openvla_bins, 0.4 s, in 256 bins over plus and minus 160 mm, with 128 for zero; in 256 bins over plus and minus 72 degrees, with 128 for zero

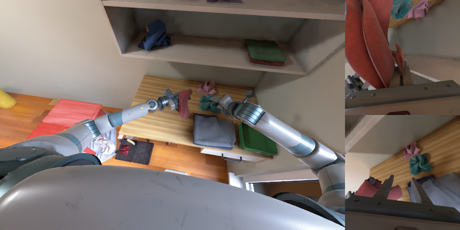R 260 -75 686, -13 -27 95, 72 63 28, 60. L 110 -148 734, 89 -37 26, -45 -77 44, 4. Base. Head 10 58. Camera 1642, 0 -53 -85

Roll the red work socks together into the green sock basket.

128 128 128 128 128 128 119 127 129 130 107 136 122 1 128 128 128 128 128
